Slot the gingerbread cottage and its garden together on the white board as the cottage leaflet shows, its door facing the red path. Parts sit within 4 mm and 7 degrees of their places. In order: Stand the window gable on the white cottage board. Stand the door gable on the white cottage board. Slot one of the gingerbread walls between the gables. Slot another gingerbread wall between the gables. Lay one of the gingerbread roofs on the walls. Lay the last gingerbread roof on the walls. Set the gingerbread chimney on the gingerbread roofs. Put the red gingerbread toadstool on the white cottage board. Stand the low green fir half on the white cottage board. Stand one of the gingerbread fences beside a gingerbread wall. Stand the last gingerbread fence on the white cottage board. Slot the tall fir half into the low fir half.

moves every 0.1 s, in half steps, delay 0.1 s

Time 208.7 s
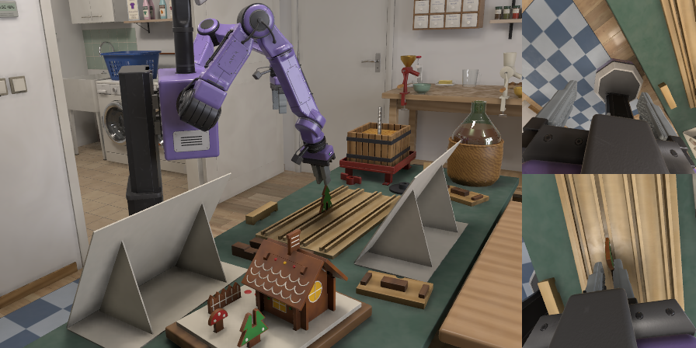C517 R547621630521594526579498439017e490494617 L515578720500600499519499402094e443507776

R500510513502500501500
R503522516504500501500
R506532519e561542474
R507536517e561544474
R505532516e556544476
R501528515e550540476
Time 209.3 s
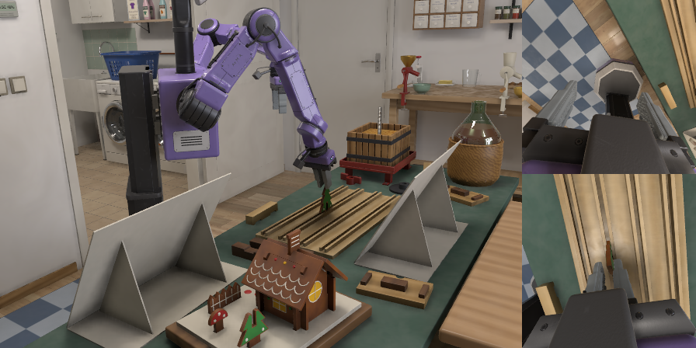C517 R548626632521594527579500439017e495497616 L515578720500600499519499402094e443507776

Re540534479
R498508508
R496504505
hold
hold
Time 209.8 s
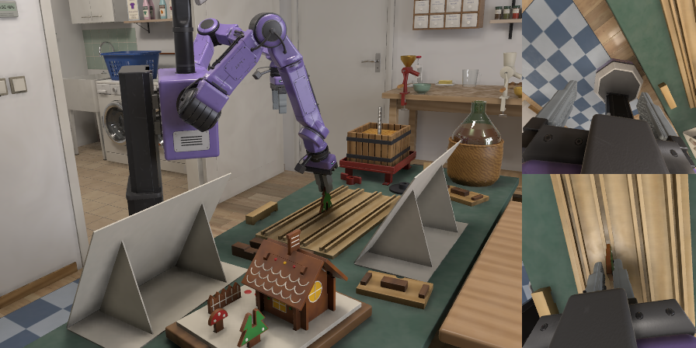C517 R549629633521594527580500439017e498500614 L515578720500600499519499402094e443507776

hold
hold
hold
R497502503
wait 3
R496502505502500501492
hold
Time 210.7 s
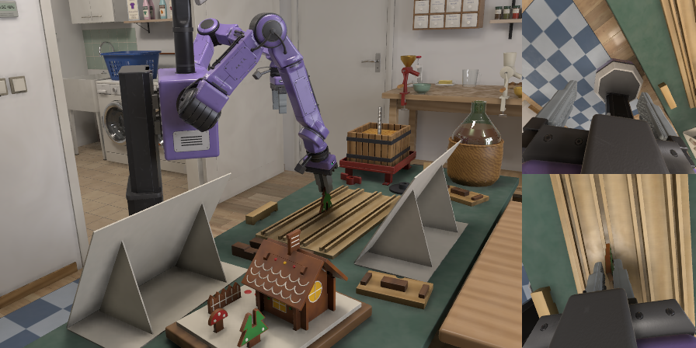C517 R549629633521594527580500439017e498500614 L515578720500600499519499402094e443507776

hold
hold
R496502505501502498500
hold
hold
hold
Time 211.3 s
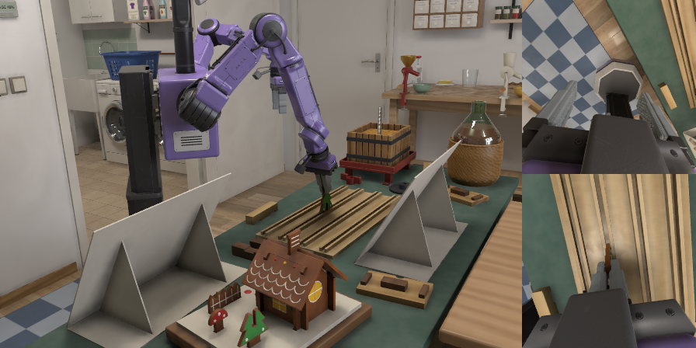C517 R549629633521594527579500439008e499500613 L515578720500600499519499402094e443507776

R498486506
R496468505
R496450499
R495440488500504500500
R496442453500512500500e481486494
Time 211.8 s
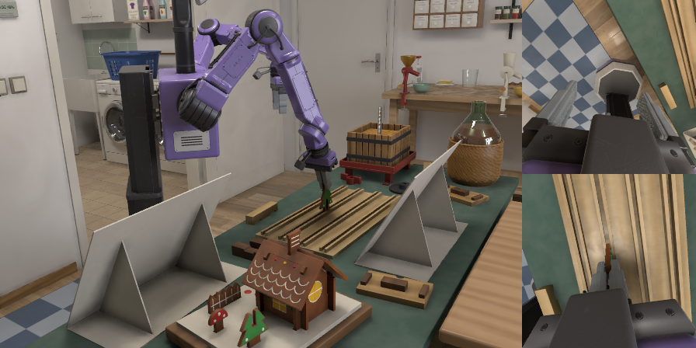C517 R549625632521594527579500439008e494497616 L515578720500600499519499402094e443507776

R495448418500522500500e491486470
R496454389502528501500e502490448
R493458378502532501500e508494442
R491460373500532500500e512498443
R488460374500534500500e517502447
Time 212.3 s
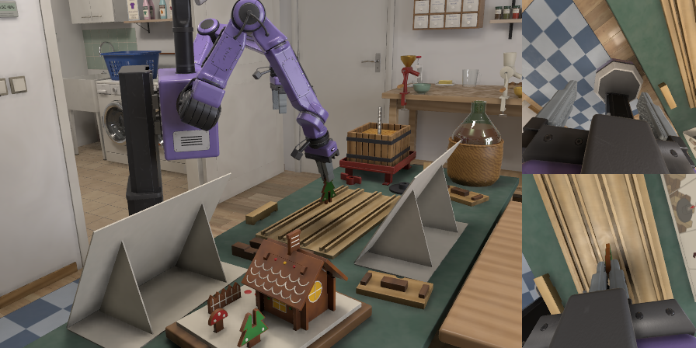C517 R549614614525594524569500427008e484490614 L515578720500600499519499402094e443507776

R486458374500534500500e520504450
R482458374500534500500e524508451
R480458374500532500500e526510452
R476458372498532499500e531512449
R472458373498534499500e536514448
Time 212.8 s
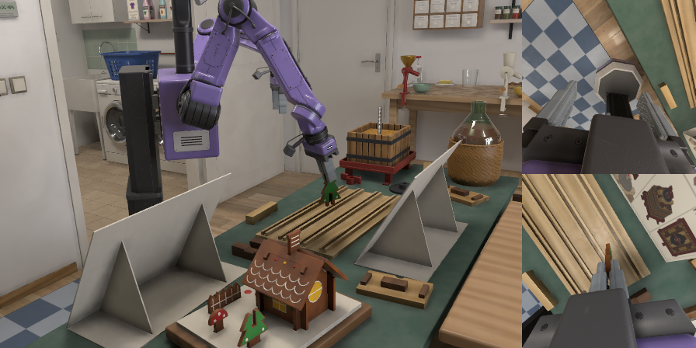C517 R546605585530594518549501413008e478486609 L515578720500600499519499402094e443507776

R467456374498534499500e539514445
R463456374498534499500e541516444
R460454376497534501500
R456456376499534502500
R452456377499534502500e560528444
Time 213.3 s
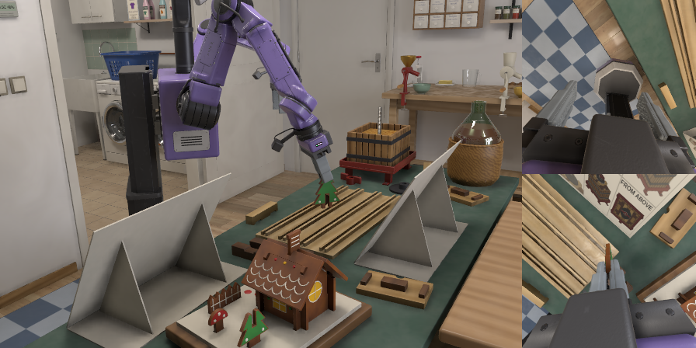C517 R540595557534594509525501403008e475484605 L515578720500600499519499402094e443507776

R447456378497534501500e565530441
R443454378497534501500e561530436
R442454380497534501500e551526420
R438454379497534501500e550528411
R436456378497536501500e560536412
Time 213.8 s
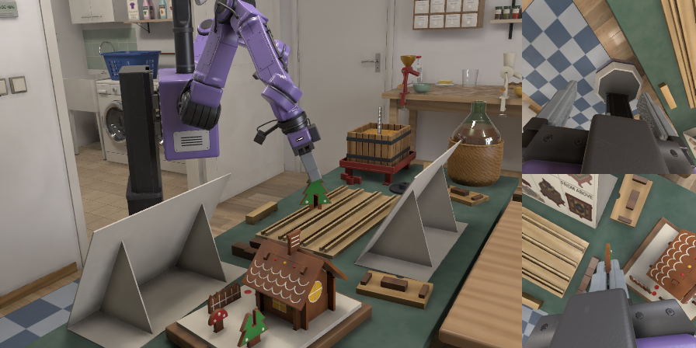C517 R529586530535594501499501400008e477485601 L515578720500600499519499402094e443507776

R436456378497536501500e561542408
R438454381497534501500e551544401
R438454381497534501500
R437454383497534501500
R435456382497534501500
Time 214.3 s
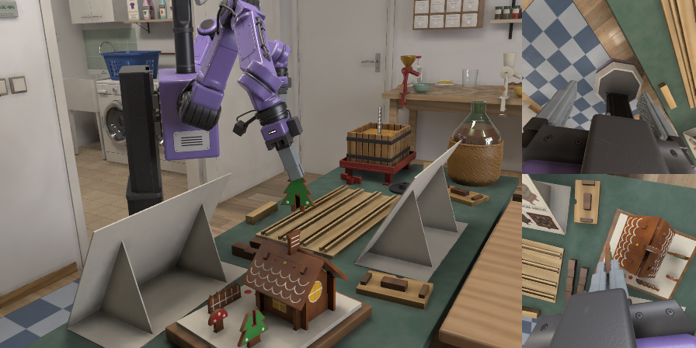C517 R517576504534594492473501404008e480487591 L515578720500600499519499402094e442507776

R437456383499534502500
R437456383499534502500e517560375
R439458383497534501500e524572375
R438464385497534503500e524582373
R439482390497534503500e513590370
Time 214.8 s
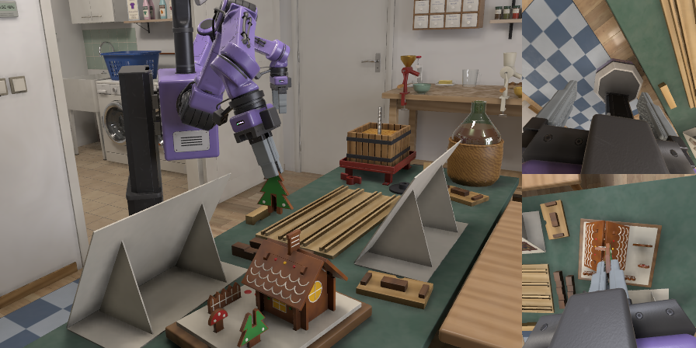C517 R504566477530594484450502414008e479492575 L515578720500600499519499402094e442507776

R440508399499532502500e499596367
R449546418500526500500e497598379
R460576441500520500500
R475596467
R488602486497506501500
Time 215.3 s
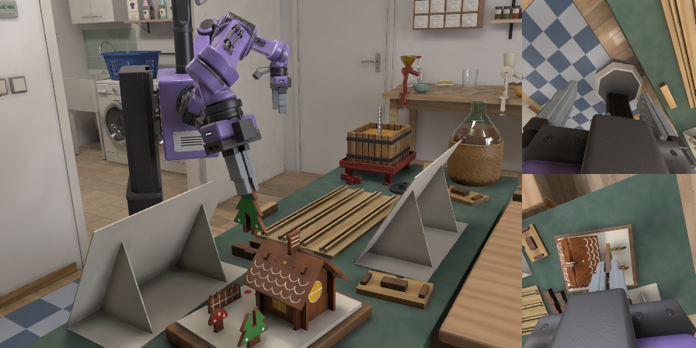C517 R492569456525595479432502427008e478502557 L515578720500600499519499402094e443507776

R494604498
R496604505
R497604510
R496602511e516588444
R496588511e515586448
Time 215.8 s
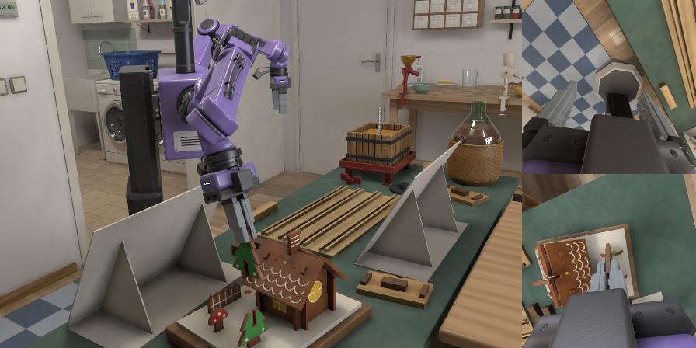C517 R491591453524594477430500429008e479509551 L515578720500600499519499402094e443507776

R496568511
R496542511
hold
hold
hold
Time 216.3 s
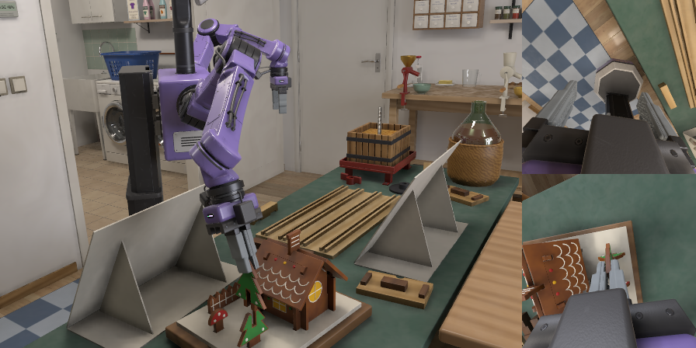C517 R492603453524594477430500429008e480514548 L515578720500600499519499402094e442507776

hold
R496508511
R498508512
R498508512
hold
hold
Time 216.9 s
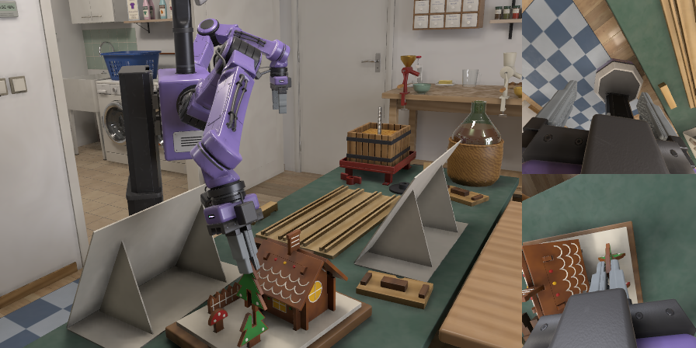C517 R492604453524594476430500429008e480514548 L515578720500600499519499402094e442507776

hold
R494522513
R494536513
R494546513
R496548513
R496546513
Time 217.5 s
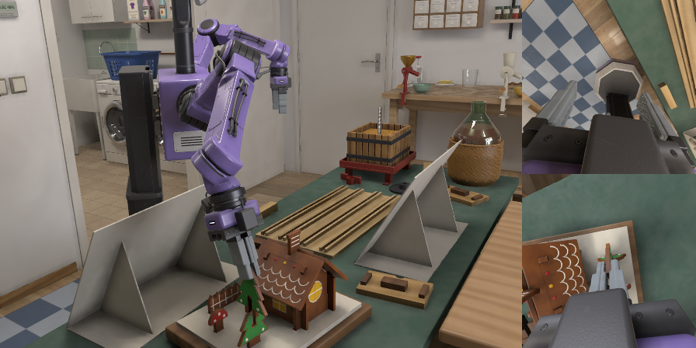C517 R492608453524594477430500429008e480516547 L515578720500600499519499402094e442507776

R496540513
R496538513
R495536515
R495538515
R495540515
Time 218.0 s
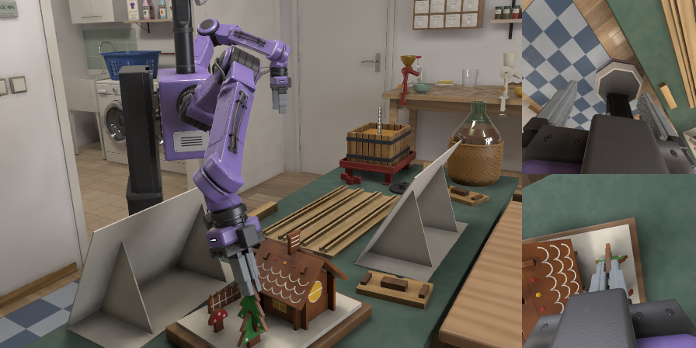C517 R492615452524594476430500429008e480519544 L515578720500600499519499402094e442507776

R497538516
R498530514
R496524513
R495520515
hold
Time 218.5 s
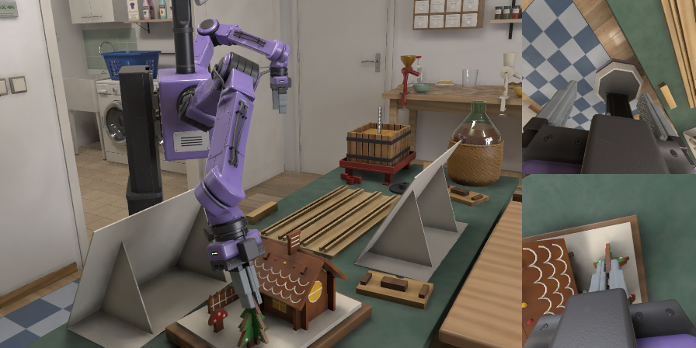C517 R492622452524594476430500429008e479522542 L515578720500600499519499402094e442507776

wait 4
R496510518
hold
hold
hold
R497508516503498499515
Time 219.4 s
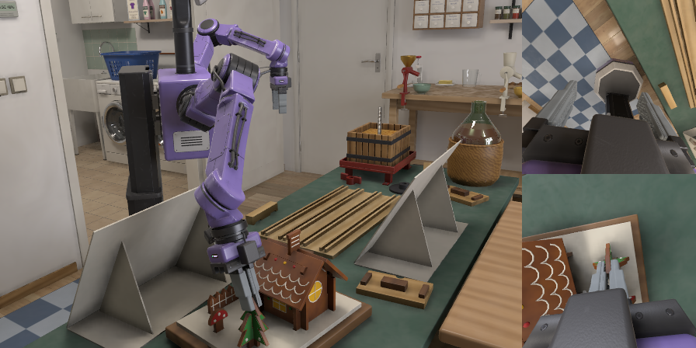C517 R492623452524594476430500429008e479523542 L515578720500600499519499402094e442507776

hold
hold
hold
hold
hold
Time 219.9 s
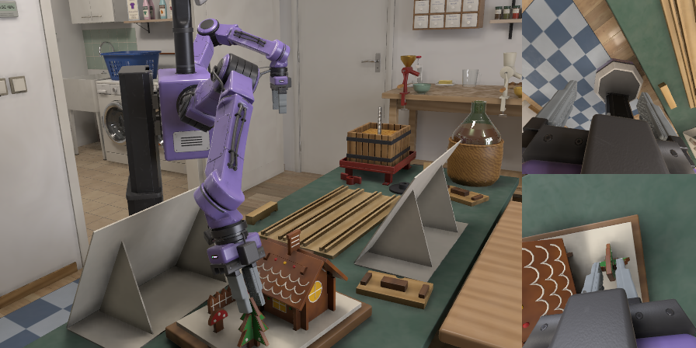C517 R492623452525594476430500429023e479523542 L515578720500600499519499402094e442507776

R494508517
hold
R494504517
R492490518
R489470522
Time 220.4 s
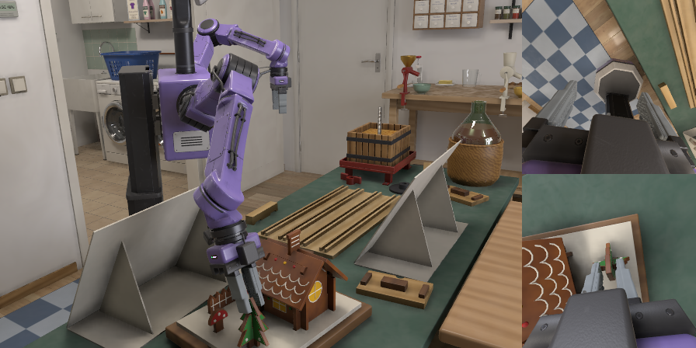C517 R492623453525594476430500429023e479523542 L515578720500600499519499402094e442507776

R487446527500498500500
R483428534e520498511
R478414548
R475406557
R477408558
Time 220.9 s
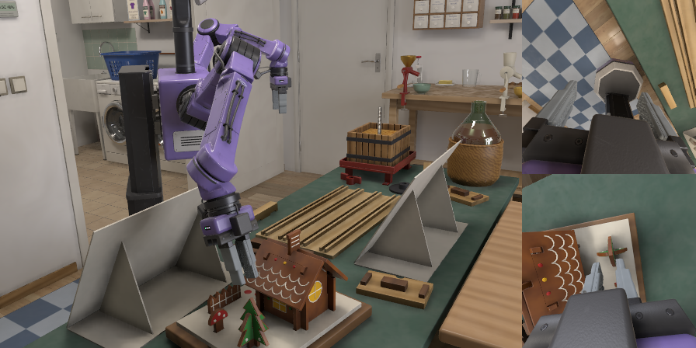C517 R490611456525594475430500429023e480514548 L515578720500600499519499402094e443507776

R481412553
R485430541
R486448529
R490472518
hold
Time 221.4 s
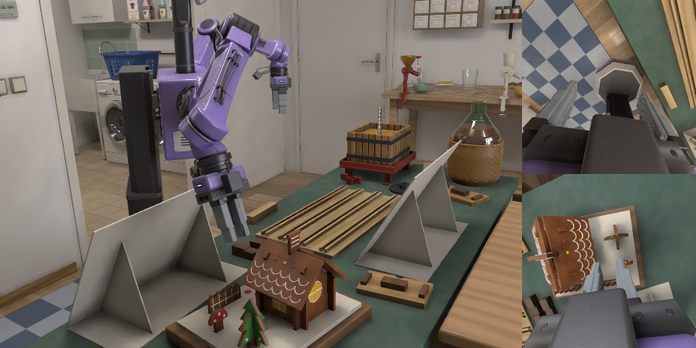C517 R486593466525594476430500429023e480502559 L515578720500600499519499402094e443507776

hold
R497500503499500502500
hold
hold
hold
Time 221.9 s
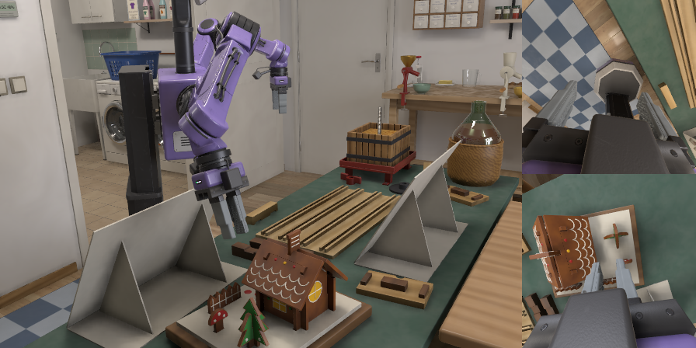C517 R486592467524594476430500429023e480501560 L515578720500600499519499402094e443507776

hold
hold
hold
hold
hold
